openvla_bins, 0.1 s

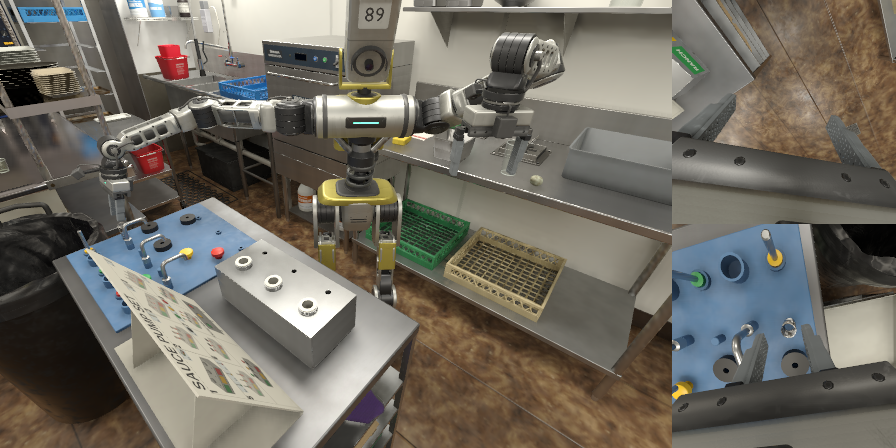R -685 -31 1020, -17 91 38, -74 -37 56, 42. L 301 -114 666, 0 83 55, 100 -2 4, 110. Base. Camera 646, 0 -83 -55

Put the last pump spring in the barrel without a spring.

128 132 131 128 128 128 97 128 128 128 128 128 128 255 128 128 128
